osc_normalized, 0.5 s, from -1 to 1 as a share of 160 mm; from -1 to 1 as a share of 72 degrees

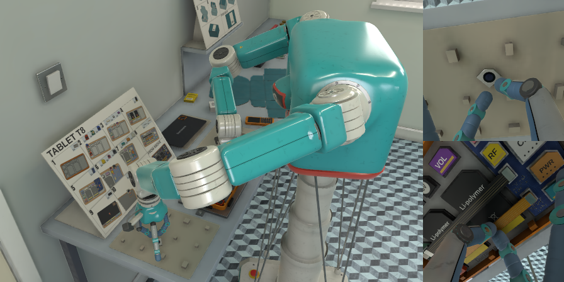R 289 32 31, 0 0 -100, -96 28 0, 0, tips 0 -5 123, 83 0 119, 0 7 123, -78 0 121. L 465 289 39, -1 0 -100, 93 37 -1, 8, tips 0 11 123, 96 0 108, 0 -11 123, -96 0 108. Base. Camera 195 958 837, 13 -81 -57, -99 -15 -1

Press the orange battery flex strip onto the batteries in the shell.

[0.001, 0.000, -0.088, 0.000, 0.000, 0.000, 1.00, 0.000, 0.000, 0.000, 0.000, 0.000, 0.000, 0.000, 0.000, 0.000, 0.000, 0.000, 0.000, -0.002, 0.001, 0.001, 0.000, 0.000, 0.000, 0.86, 0.000, 0.000, 0.000, 0.000, 0.000, 0.000, 0.000, 0.000, 0.000, 0.000, 0.000, 0.000, 0.000, 0.000, 0.000]
